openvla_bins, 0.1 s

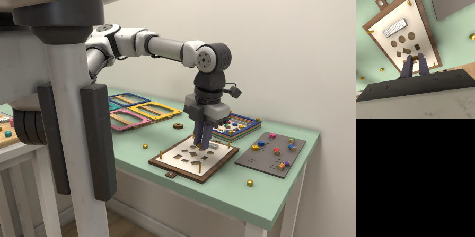R 61 63 725, -8 90 43, 67 37 -65, 16. Base. Camera 371, 1 -94 -35

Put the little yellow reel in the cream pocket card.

120 131 127 129 118 125 20 128 128 128
